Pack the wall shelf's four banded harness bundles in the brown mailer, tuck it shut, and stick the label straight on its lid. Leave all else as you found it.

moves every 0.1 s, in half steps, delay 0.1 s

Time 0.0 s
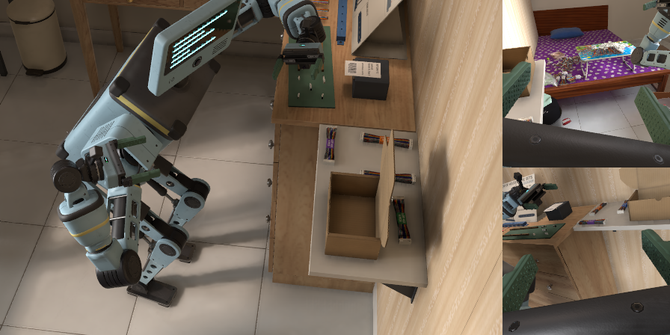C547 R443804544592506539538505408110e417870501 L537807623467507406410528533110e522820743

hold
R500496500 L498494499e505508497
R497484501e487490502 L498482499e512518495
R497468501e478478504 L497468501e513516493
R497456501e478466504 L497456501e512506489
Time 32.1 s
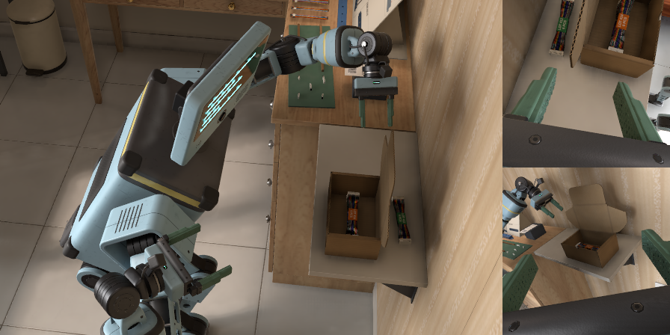C547 R486775451583506556555505417110e459845404 L594809573504573432401510505061e536807647

L574568450491508508500
L552564420488510511500
L527558408488508511500
L509548413489506509500
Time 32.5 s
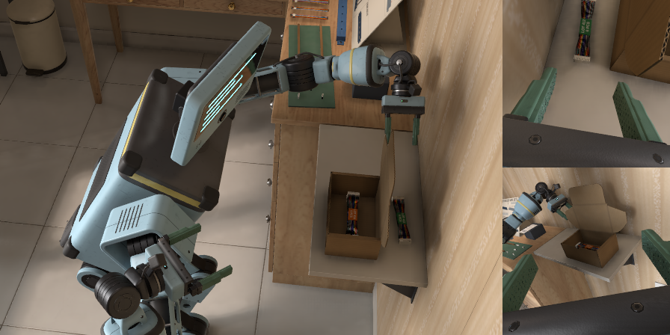C547 R486775451583506556555505417110e459845404 L610822565494569427401504511061e544809627

L500530446
L500510481
hold
hold
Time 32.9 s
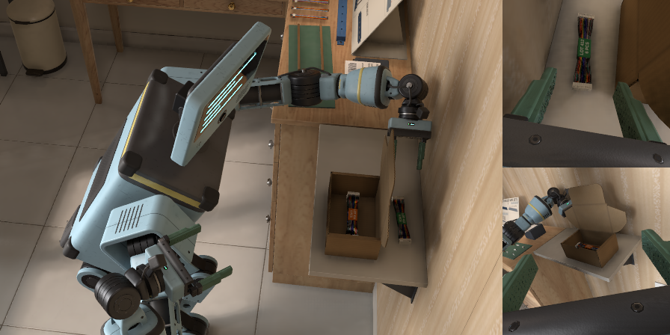C547 R486775451583506556555505417110e459845404 L611828553489565424401500514061e546812618

L510494516501488490493
L518488537502476480500
L522480555503470471500
L525474562503466465500
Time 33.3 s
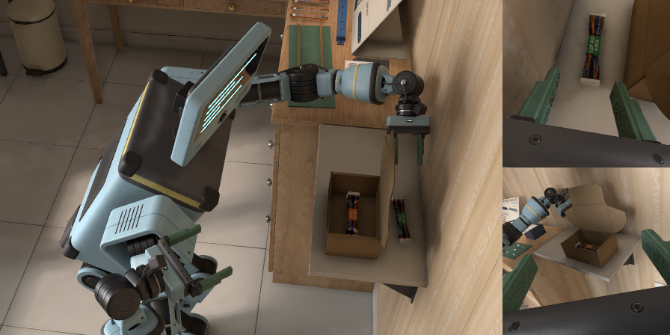C547 R486775450583506556556505417110e459845404 L613827557501566425400508505054e544814627

L525472562500464466500e462498595
L522472563499464470500e462494582
L518466569497464476500e461498570
L514462576495468484500
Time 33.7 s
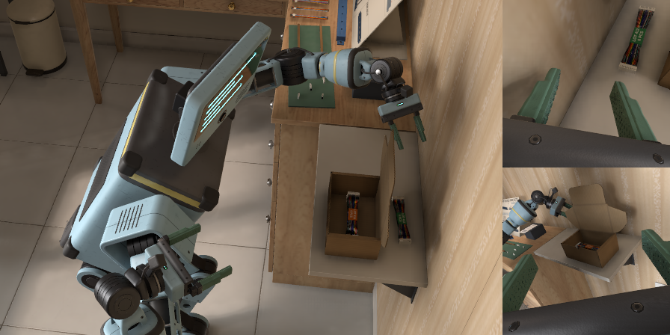C547 R486775451583506556556505417110e459845404 L618822569533563429406529482054e536814647

L503464589493484502500
L494470599490500518500
L492480598495514523500
L494490592499526523500
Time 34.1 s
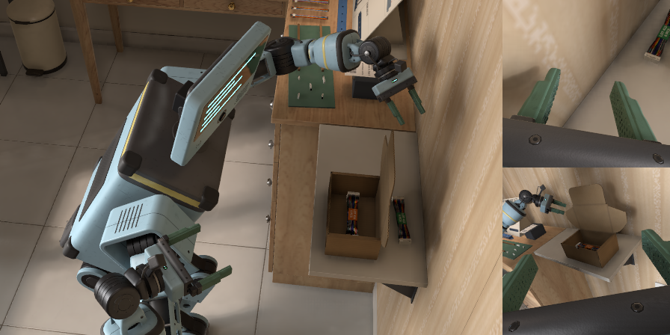C547 R486775451583506556556505417110e459845404 L620814587548558434413533464054e530813656

L494496573500530519500
L494502553502526515500
L494504538504522514500
L495506528505522512500
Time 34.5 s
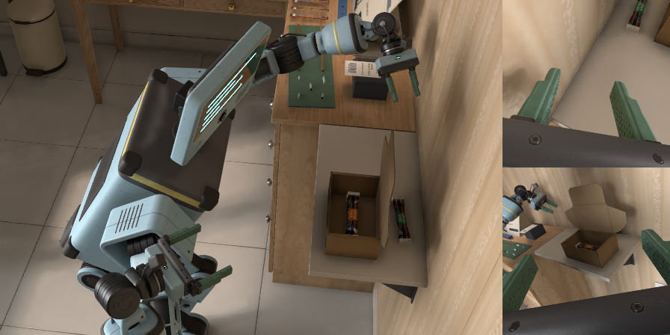C547 R486775451583506556555505417110e459845404 L618812607524563426403517482054e534808651

L493510508503522511500
L492514487503520509500
L488524444503520509500
L486534405503522511500
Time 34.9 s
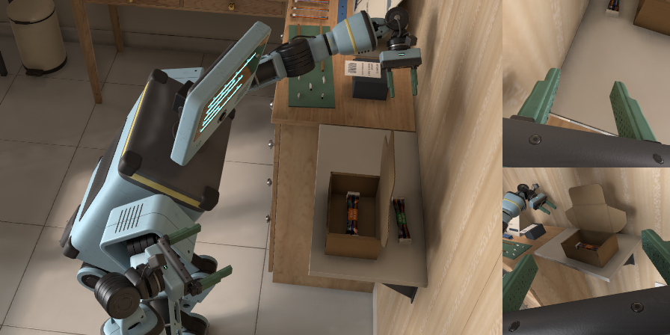C547 R486775451583506556555505417110e459845404 L616815610507565425400509498054e540799634

L488538398503518509500
L490528405501510504500
L490526411499506504500
L489526408
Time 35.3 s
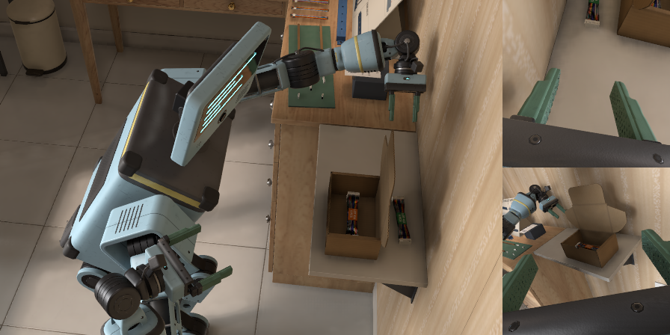C547 R486775450583506556555505417110e459845404 L614821589494567426401503511054e543805629

L492526405499502502500
L492528412497502501500
L494528419
L494526425497500501500
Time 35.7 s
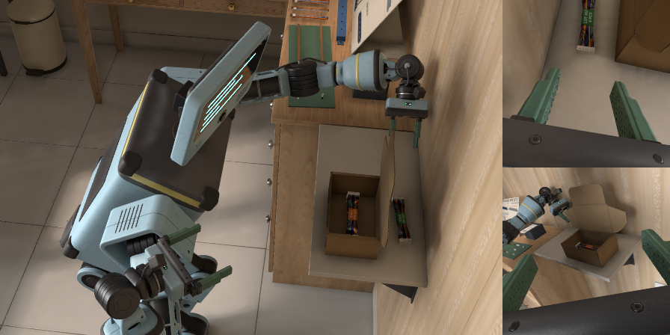C547 R486775451583506556555505417110e459845404 L612827569491566425401501513054e544812626

L493526429
L494526433
L494526437
L496524444
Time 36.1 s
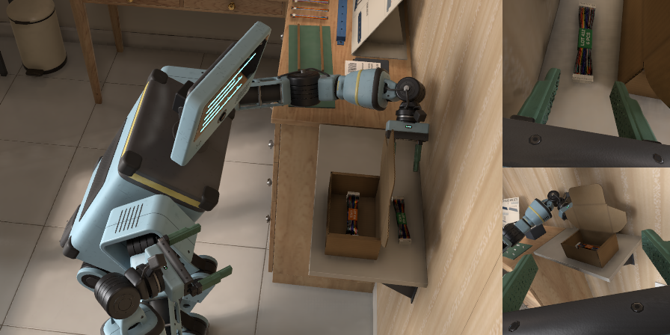C547 R486775451583506556555505417110e459845404 L610833553490565425401501514054e545816620

L495522448
L496524453499500502500
L496528453
L498528453498500499500
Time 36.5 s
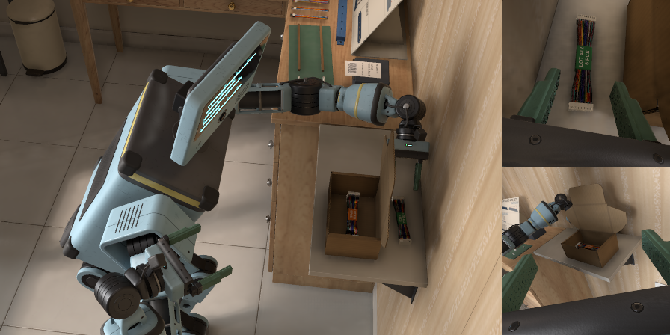C547 R486775451583506556555505417110e459845404 L609838541489565425401500514054e546818614

L495530455
L494532458
L496530465
L498526472
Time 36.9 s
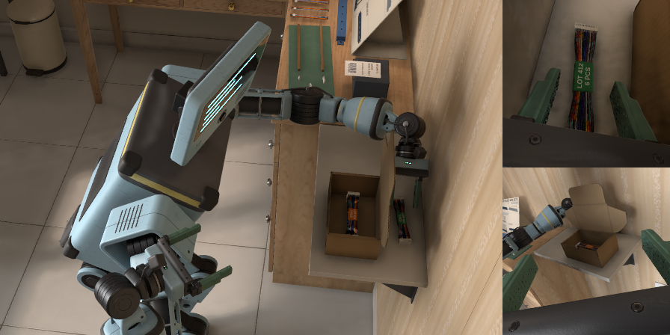C547 R486775451583506556555505417110e459845404 L608845531489564424401500514054e546822608

L499522483
L498516487
L499510491500500500460
L499506496500500500460
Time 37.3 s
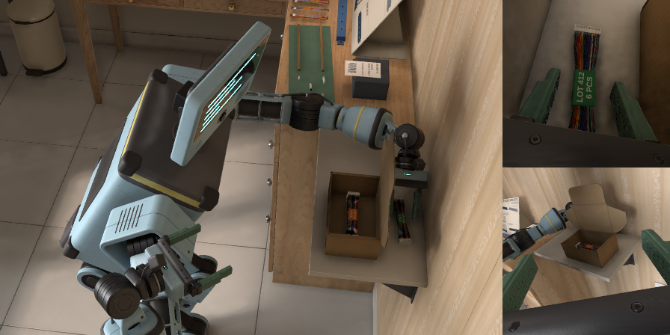C547 R486775451583506556555505417110e459845404 L608850526490564424401500514054e546824604

L501502498500500500460
L500500500500500500463
L500500500
hold
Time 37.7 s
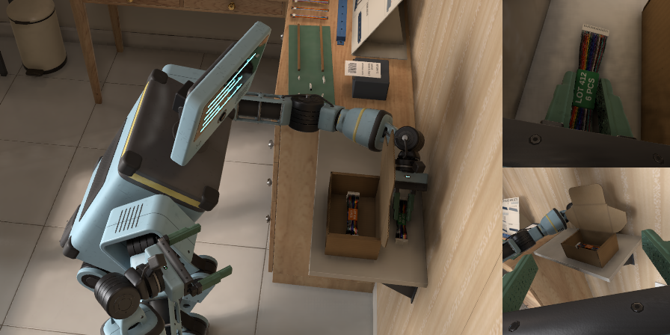C547 R486775451583506556555505417110e459845404 L608851526489564424401500514023e546824604

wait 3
R540508519492480506460 L500488525
R581514536486460512460 L503476551
R596516543483454514460 L509472566
R592516539482458511460 L508474568
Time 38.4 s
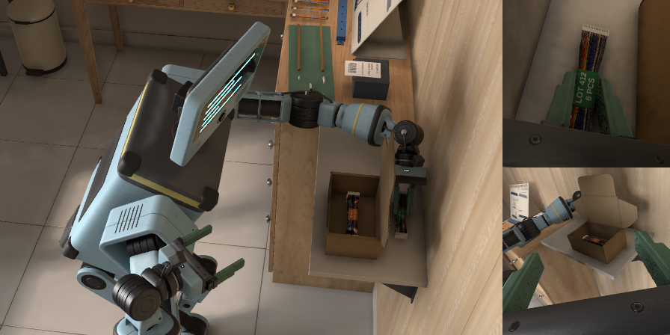C547 R495777454573513567567504426089e460845405 L608848531490565424401500513023e546824609

R586516533483464507466 L506478569
R578514531485470502500e489446482 L507484571
R575514528486478498500e488440484 L506490573
R573516523485486495500e505448489 L501490571
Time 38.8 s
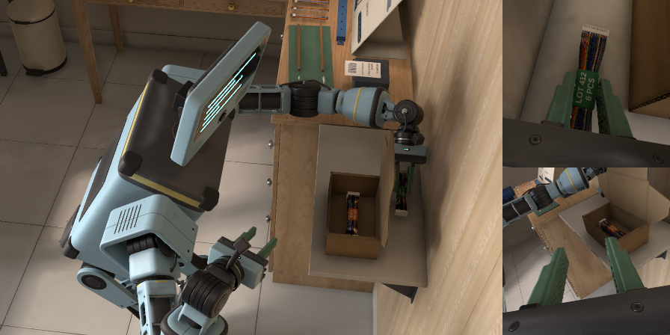C547 R514780462551527582585500447040e459836401 L610844547490564424401500514023e546822618

R571516520485488495500e546468502 L497488570e491492548
R574516519482490497500e577480514 L492488571
R576514520479490500500e593480523 L489484574
R578516520475490505500 L480488576
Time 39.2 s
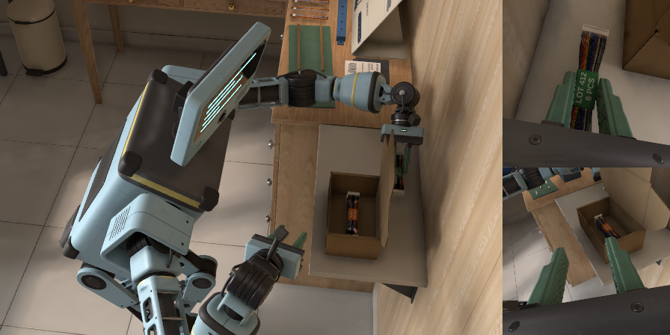C547 R528784466543535583590493456040e468828402 L610841561490564424401500514023e543821629

R586518521467488511500 L464474575
R595520519461486517500 L447460567
R597518520458484520500e609424568 L432450535
R597518520455480522500e590408572 L423444499
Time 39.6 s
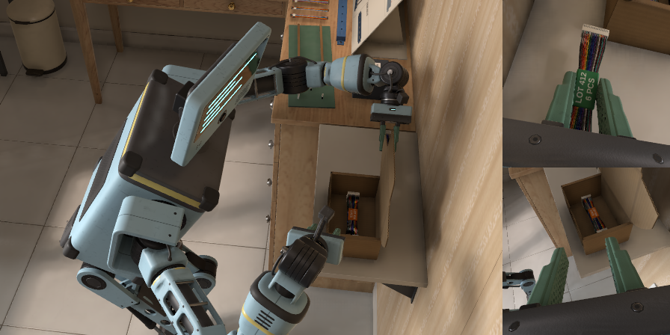C547 R546787470533555577594490466040e493820411 L604836577490565424401501513023e537821644

R588516513460480521500e570404570 L424446474
R579514510465482518500e554406576 L432452462e491492516
R555510505474488511500e536432559 L438456445e496488507
R525506501e513472525 L442464430
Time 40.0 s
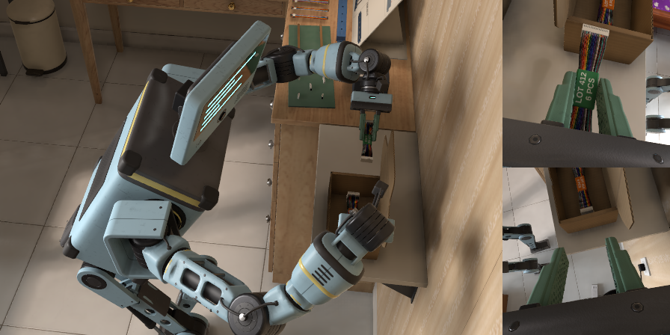C547 R569791474510582557599499484040e509799428 L586823575490565424401501513023e532820654

R505500497498500499500 L454470412499500502500
L468484400
L480494395
L487498395
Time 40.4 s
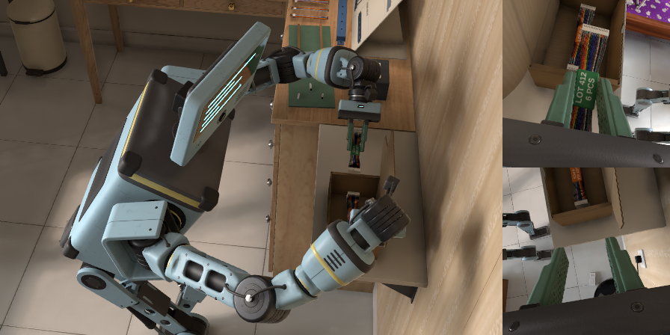C547 R572792474507585552599500486040e511796431 L576817557489565425401500514023e535817649

L487502395
L488506398
L491520407e520496441
L495538421
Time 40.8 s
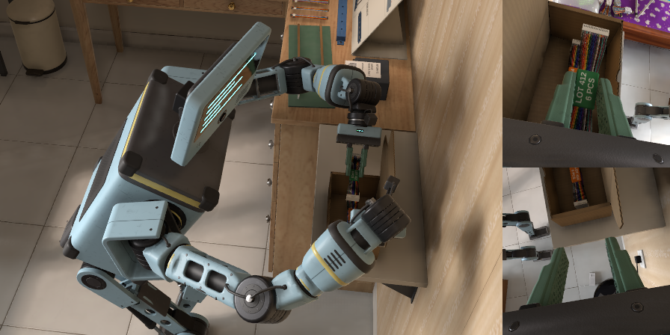C547 R572792474507585552599500486040e511796431 L573818534489565424401499514023e542816634

L497536449
L498518479
hold
hold
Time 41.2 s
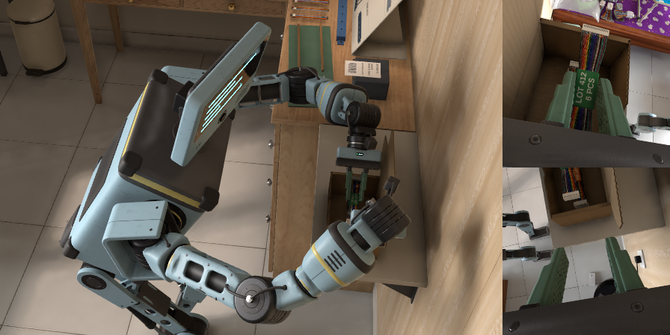C547 R572792474507585552599500486040e511796431 L572824521489564424401500514023e544817626

L502504501
L504524501
L506544500
L508552500
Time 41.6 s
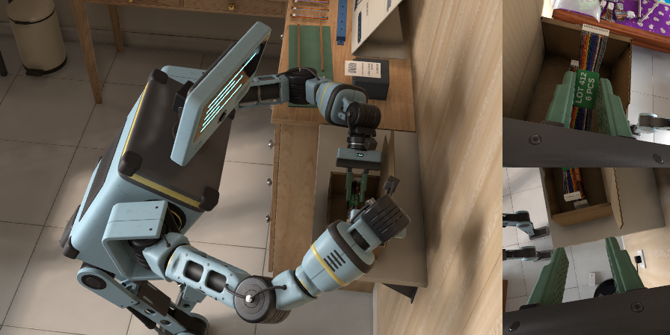C547 R572792474507585552599500486040e511796431 L572826522489564424401500514023e544818627

L506548500
L504538501
L500526500
L500514500
